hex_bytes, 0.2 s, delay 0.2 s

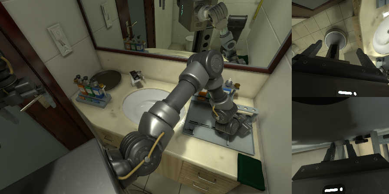R 484 669 431, 79 49 37, -42 0 91, 33. L -424 347 305, 0 100 0, 84 0 55, 110. Base. Camera 690, -6 71 70, 100 9 0

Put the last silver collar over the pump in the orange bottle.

7E883363F800800800C03800800800800800800000800800800
